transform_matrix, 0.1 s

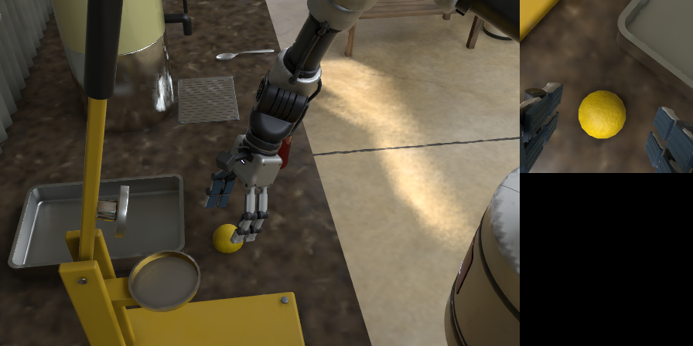R 560 132 61, 14 40 -91, 94 -34 0, 91. Camera 114 618 787, 45 -58 -68, -79 -61 0
matrix: 0.311 0.939 0.144 0.560 0.851 -0.343 0.399 0.132 0.424 -0.001 -0.906 0.061; gripper: 0.091

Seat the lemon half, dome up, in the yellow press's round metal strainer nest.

matrix: 0.311 0.940 0.143 0.561 0.851 -0.342 0.399 0.141 0.424 -0.002 -0.906 0.040; gripper: 0.084
